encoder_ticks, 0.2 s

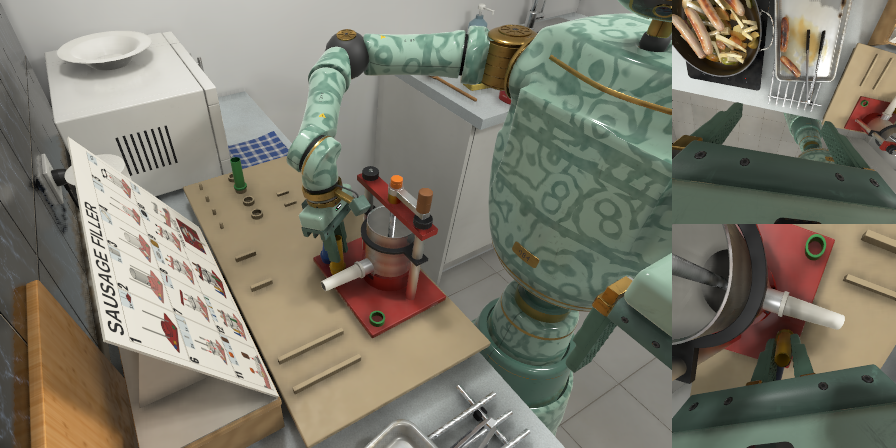R joints 93 42 -100 97 -106 89 -96, 459 -177 132, -11 18 -98, 85 53 0, 20. L joints 136 46 -114 81 162 -128 77, 476 324 412, 0 0 -100, 0 -100 0, 110. Torso joints 417. Base. Camera 741 336 730, -35 -65 -67, -88 48 -1
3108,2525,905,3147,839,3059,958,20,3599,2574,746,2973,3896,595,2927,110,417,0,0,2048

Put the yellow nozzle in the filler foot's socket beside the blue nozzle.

3108,2524,905,3145,840,3059,957,37,3599,2574,746,2973,3896,595,2927,110,417,0,0,2048
